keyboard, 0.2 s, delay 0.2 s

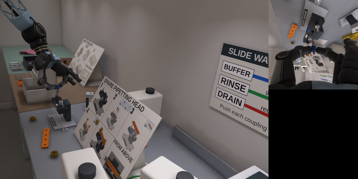R -331 414 993, 46 84 -28, 63 -8 77, 12, tips 0 -17 157, 30 105 171, 0 18 159, -30 104 171. Camera 592, 3 37 93, 100 -8 0

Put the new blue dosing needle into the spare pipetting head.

> f16 x12
